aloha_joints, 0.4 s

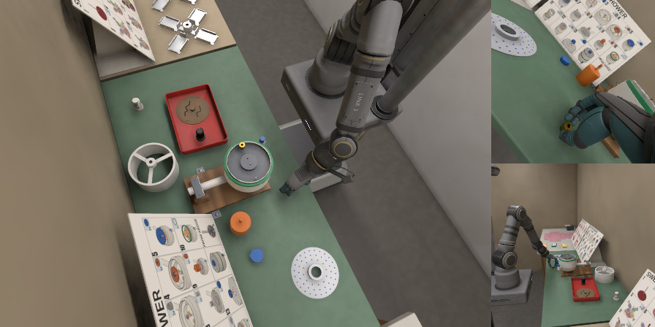R joints -51 19 10 130 -80 33 124, 317 291 21, 0 0 -100, 99 10 0, 15, tips 13 25 104, 20 52 106, 6 53 105. Torso joints 500. Base. Camera 575 450 804, -19 -33 -92, -93 37 5
[-0.883, 0.333, 0.172, 2.267, -1.388, 0.569, 2.162, 0.19, 0.013, 0.025, 0.104, 0.020, 0.052, 0.106, 0.006, 0.053, 0.105, 0.500, 0.000, 0.000, 0.000]

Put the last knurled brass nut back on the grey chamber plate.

[-0.884, 0.333, 0.172, 2.267, -1.388, 0.569, 2.162, 0.00, 0.013, 0.027, 0.104, 0.020, 0.047, 0.106, 0.006, 0.046, 0.105, 0.500, 0.000, 0.000, 0.000]
